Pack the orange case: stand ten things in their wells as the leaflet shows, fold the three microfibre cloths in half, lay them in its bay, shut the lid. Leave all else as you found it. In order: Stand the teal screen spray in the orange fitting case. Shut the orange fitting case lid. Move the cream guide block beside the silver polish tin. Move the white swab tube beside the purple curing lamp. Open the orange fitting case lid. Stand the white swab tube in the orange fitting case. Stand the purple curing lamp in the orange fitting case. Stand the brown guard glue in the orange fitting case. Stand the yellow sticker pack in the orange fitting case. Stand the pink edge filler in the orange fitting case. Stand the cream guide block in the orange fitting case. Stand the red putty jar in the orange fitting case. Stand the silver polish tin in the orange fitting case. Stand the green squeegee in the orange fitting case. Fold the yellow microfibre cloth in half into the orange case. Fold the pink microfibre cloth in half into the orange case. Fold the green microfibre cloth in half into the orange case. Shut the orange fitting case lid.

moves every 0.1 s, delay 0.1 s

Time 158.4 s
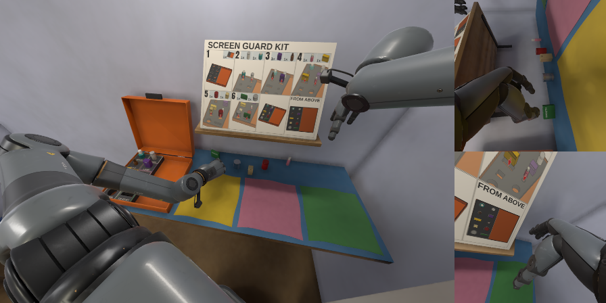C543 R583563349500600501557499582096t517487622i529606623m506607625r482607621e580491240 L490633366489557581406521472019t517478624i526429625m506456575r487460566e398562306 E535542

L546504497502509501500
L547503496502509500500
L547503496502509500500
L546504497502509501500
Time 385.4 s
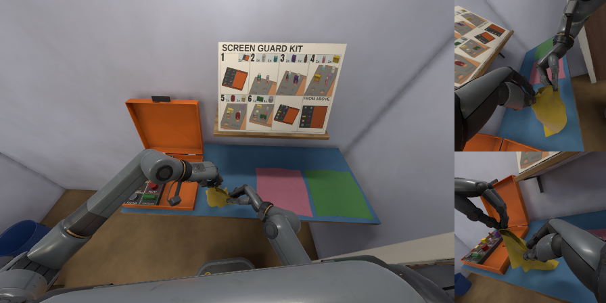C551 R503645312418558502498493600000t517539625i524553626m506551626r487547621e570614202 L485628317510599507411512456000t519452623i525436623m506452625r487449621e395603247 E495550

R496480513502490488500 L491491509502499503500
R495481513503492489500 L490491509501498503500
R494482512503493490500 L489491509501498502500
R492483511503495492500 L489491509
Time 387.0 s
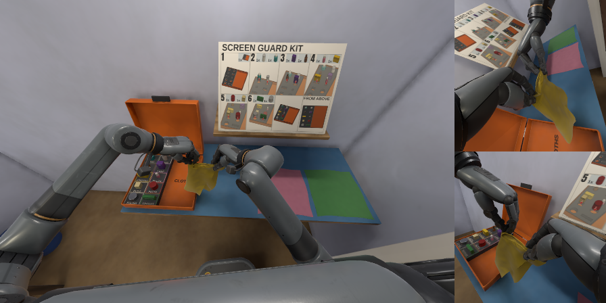C551 R487616331452587498466483592000t517539625i524554626m506551626r487547621e568624249 L464613331509599511414513451000t519451622i525436623m506452625r487449621e389595250 E495550

R486485508503496495500 L485491508500498499500
R486485508503497495500 L486493507
R487486507503497495500 L487493506
R489488505503497496500e496495523 L488494505500499500500
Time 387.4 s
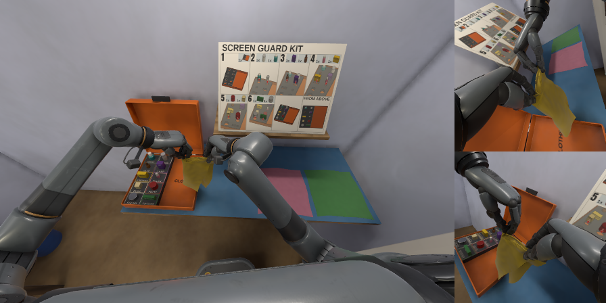C551 R482611334458591500461482590000t517539625i524554626m506551626r487547621e565623258 L459610334510599511415514449000t519451622i525436623m506451625r487449621e388594250 E495550

R491491504502498497500e501494521 L490495505
R493493504501499498500e503493518 L493496503
R495494503501499498500e504494514 L495497502
R498497501501499499500e504497508 L497499501
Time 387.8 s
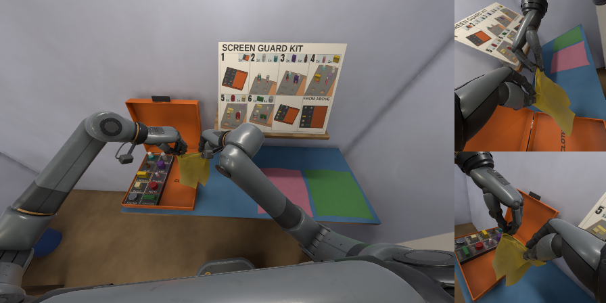C551 R478607336463593501457482588000t517540625i524554626m506551626r487547621e564620269 L454608336510599511416514448000t519451622i525436623m506451625r487449621e387593250 E495550

hold
hold
hold
hold
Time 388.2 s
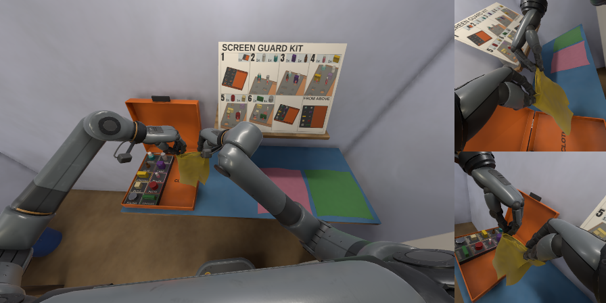C551 R478606336463593502457481588000t517540625i524554626m506551626r487547621e565619270 L454607336510599511416514448000t519451622i525436623m506451625r487449621e387593250 E495550

hold
hold
hold
hold
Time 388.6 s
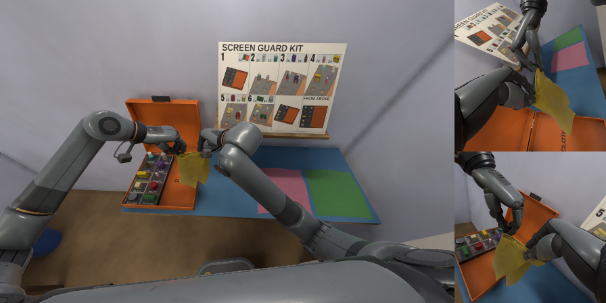C551 R478606336463593502457481588000t517540625i524554626m506551626r487547621e565619270 L454607336510599511416514448000t519451622i525436623m506451625r487449621e387593250 E495550

hold
hold
hold
hold
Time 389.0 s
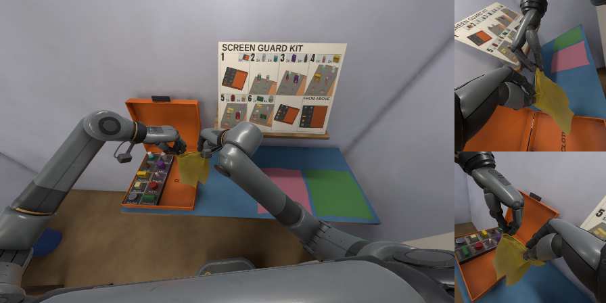C551 R478606336463593502457481588000t517540625i524554626m506551626r487547621e565619270 L454607336510599511416514448000t519451622i525436623m506451625r487449621e387593250 E495550

hold
R498500498499500500500 L497500499500499500500
R494499496 L493501497499498499500
R490499495499500500500 L489501495498497499500
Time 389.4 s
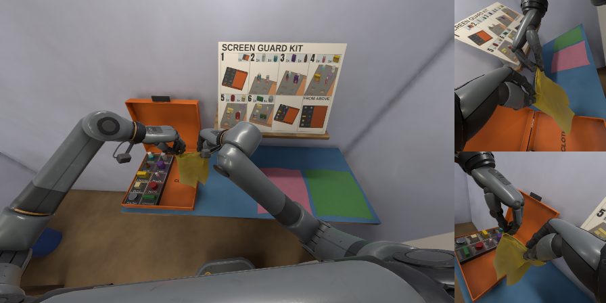C551 R476606336463593501457482588000t517540625i524554626m506551626r487547621e563619270 L453607336511599511416515447000t519451622i525436623m506451625r487449621e386593249 E495550

R487499493498501500500 L487501493497497500500
R485499492497501499500e495496509 L484502492496496500500
R483499491497501499500e499493515 L483503491495496500500
R483500491497501499500e497494513 L483503491495496500500
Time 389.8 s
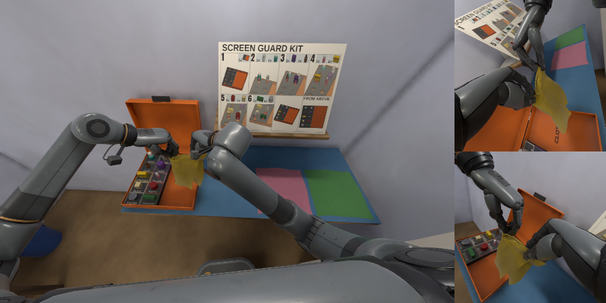C551 R470606332464593499458485590000t517540625i524554626m506551626r487547621e561618275 L446608332511599506420512442000t519451622i525436623m506451625r487449621e384591244 E495550

R484500490497501500500e496495512 L483503492495495500500
R484501490497501500500e498493513 L483504492495495500500
R485502491497501499500e496494511 L485505492495495500500
R486502492497501499500e496493511 L486505492495495500500
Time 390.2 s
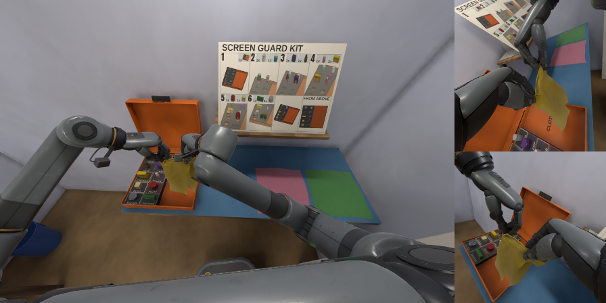C551 R463607328466594495459490591000t517540625i524554626m506551626r487547621e559615280 L440609329512599499424508435000t519451622i525436623m506451625r487449621e383590239 E495550

R486503492497501500500e499493512 L486506492495496500500
R488506492498501500500e498495509 L487508493496495500500
R489508493498501499500e499495508 L488511493496494500500
R489510493498501499500e501493510 L490512494496495500500
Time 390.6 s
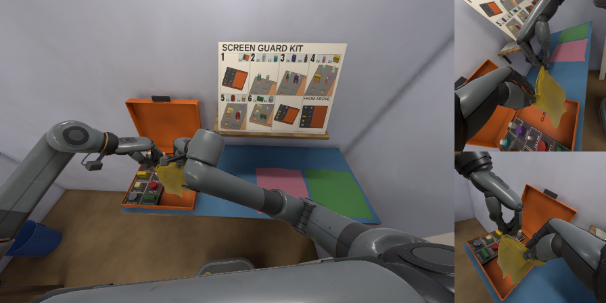C551 R457609325467594493461493592000t517540625i524554626m506551626r487547621e558612284 L434612325513599494429505430000t519451622i525436623m506451625r487449621e382589234 E495550

R491512494498501499500e500496506 L491513495496495500500
R493511495498501499500e498500500 L493514496497496500500
R495510496498501500500 L494512496498497501500
R496508497 L496509496498497501500
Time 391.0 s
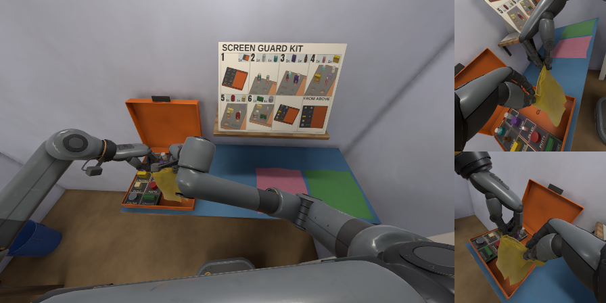C551 R454614323468595492463496593000t517540625i524554626m506551626r487547621e557611285 L431618323513599490434501425000t519451622i525436623m506451625r487449621e382589230 E495550

R497506498499500500500 L497507498
R499503499 L498504499499499500500
hold
hold
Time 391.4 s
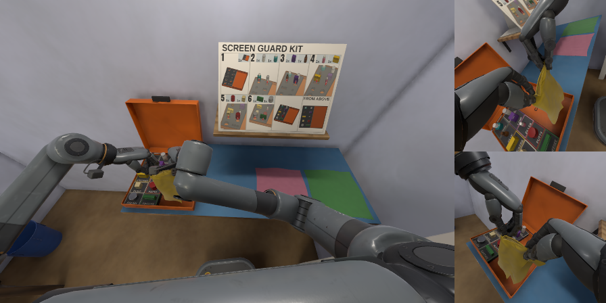C551 R453615323469595491463496593000t517540625i524554626m506551626r487547621e556612285 L430620322513598489435500424000t519451622i525436623m506451625r487449621e382589229 E495550

R501500499
hold
hold
hold
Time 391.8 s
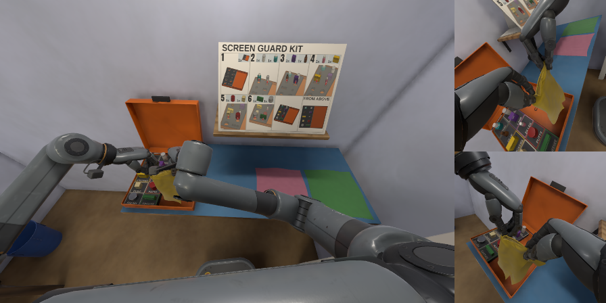C551 R453615323469595491463496593000t517540625i524554626m506551626r487547621e556612285 L430620322513598489435500424000t519451622i525436623m506451625r487449621e382589229 E495550

hold
hold
hold
hold
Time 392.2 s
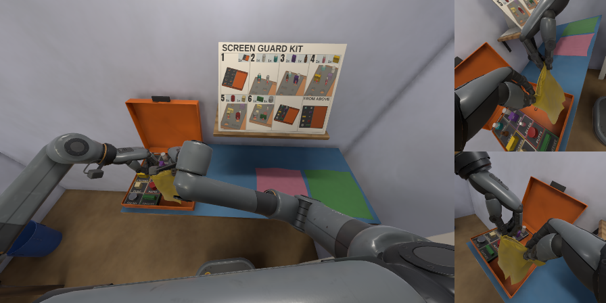C551 R453616323469595491463496593000t517540625i524554626m506551626r487547621e556612285 L430620322513598489435500424000t519451622i525436623m506451625r487449621e382589229 E495550

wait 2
R501501500 L501501501
R501504500 L500504501
R501508501501501500500 L500507501501500500500
R501512503 L500512503501499500500
R500515505502501501500 L500515504501499500500
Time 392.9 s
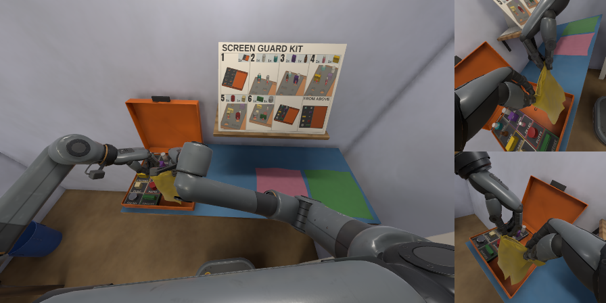C551 R453618323469595492464495593000t517540625i524554626m506551626r487547621e557612284 L430622323514599489435501424000t519451622i525436623m506451625r487449621e383590229 E495550

R500518507502501501500 L500517507502499500500
R501520510503501500500 L500519509502499500500
R502519513503501500500 L501519512502499500500
R502518516503501500500 L501517515503499500500
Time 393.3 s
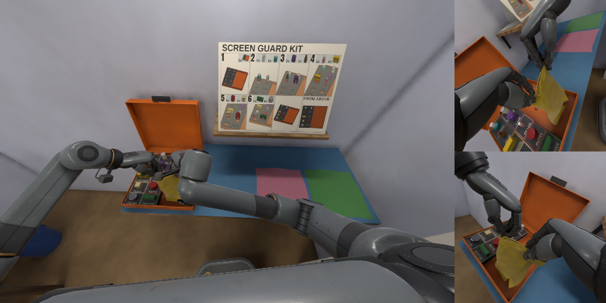C551 R453626327469595497465492593000t517540625i524554626m506551626r487547621e559613283 L430630326514599492437502423000t519451622i525436623m506452625r487449621e385594230 E495550

R502518518503501500500 L501516516503499501500
R502518518503500501500 L501516516503499501500
R501517517503500501500 L501516516503499500500
R501517517503501500500 L501516516503500500500
